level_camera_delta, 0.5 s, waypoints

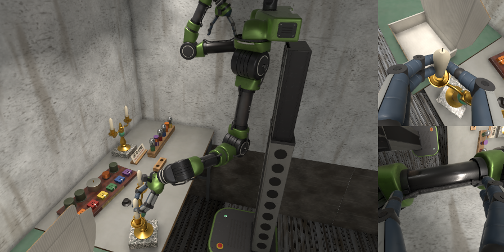R 183 239 1483, 0 100 0, -96 0 27, 126, tips 0 -75 146, 12 74 147, -12 74 147. L -208 756 702, -62 63 -46, -58 2 81, 14, tips 0 16 145, 12 -15 146, -12 -15 146. Base. Camera 1854, 0 49 87, 100 1 0

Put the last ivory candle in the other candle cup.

R500500500 L500513500500500500486t500489496i500511496m500512495 B500500500
